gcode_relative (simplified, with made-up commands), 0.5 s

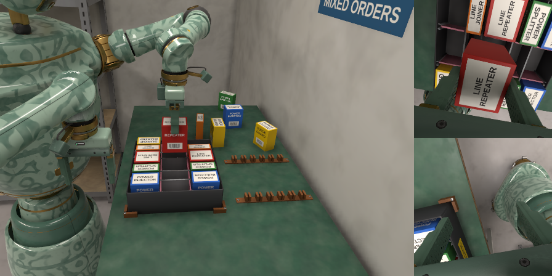R 382 -61 126, 1 0 -100, -76 -64 0, 86. L 426 193 181, -1 1 -100, 63 -77 -1, 57. Base. Camera 892 -378 558, -46 74 -49, 83 55 5

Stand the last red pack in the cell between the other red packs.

T2 G91 G1 X8.2 Y-13.7 Z-9.3 A0.4 B0.1 C0.9 S52.3
